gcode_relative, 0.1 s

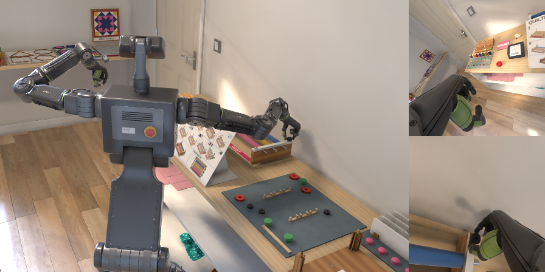R 474 -700 926, -1 0 -100, 28 -96 0, 16, tips 16 25 124, 15 67 125, 7 45 69, -10 42 62, -21 40 56. L 400 267 1168, 0 -1 -100, -96 27 0, 16, tips 17 -26 107, 17 -69 108, 6 -44 74, -10 -40 66, -22 -39 60. Base. Camera -1476 -281 1857, 90 1 -44, 4 -100 6

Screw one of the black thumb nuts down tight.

T1 G91 G1 X0.0 Y0.0 Z0.0 A0.0 B0.0 C0.0 S16.2
T1 M100 (thumb) -6.2 2.3 0.0
T1 M100 (index) 6.0 -2.4 -0.1
